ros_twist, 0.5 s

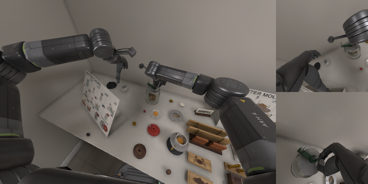R 593 -68 188, 0 0 -100, 79 -62 0, 15, tips 14 28 124, 23 55 126, 6 62 125, -10 43 56, -22 42 51. L 498 153 342, 0 0 -100, -100 8 0, 96, tips 15 22 118, 21 -116 118, 4 -116 120, -13 -116 116, -28 -114 95. Base. Head 7 46. Camera 74 11 650, 69 9 -72, 12 -99 0

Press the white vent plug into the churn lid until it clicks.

right_twist: {linear: {x: 0.001, y: 0.001, z: -0.026}, angular: {x: 0.00, y: 0.00, z: 0.00}}
right_gripper: {position: 0.000}
right_thumb: {thumb_x: 0.000, thumb_y: 0.000, thumb_z: 0.000}
right_index: {index_x: 0.000, index_y: 0.000, index_z: 0.000}
right_middle: {middle_x: 0.000, middle_y: 0.000, middle_z: 0.000}
right_ring: {ring_x: 0.000, ring_y: 0.000, ring_z: 0.000}
right_little: {little_x: 0.000, little_y: 0.000, little_z: 0.000}
left_twist: {linear: {x: 0.000, y: 0.000, z: 0.000}, angular: {x: 0.00, y: 0.00, z: 0.00}}
left_gripper: {position: 0.096}
left_thumb: {thumb_x: 0.000, thumb_y: 0.000, thumb_z: 0.000}
left_index: {index_x: 0.000, index_y: 0.000, index_z: 0.000}
left_middle: {middle_x: 0.000, middle_y: 0.000, middle_z: 0.000}
left_ring: {ring_x: 0.000, ring_y: 0.000, ring_z: 0.000}
left_little: {little_x: 0.000, little_y: 0.000, little_z: 0.000}
cmd_vel: {linear: {x: 0.000, y: 0.000}, angular: {z: 0.000}}
head: {pan: 0.00, tilt: 0.00}
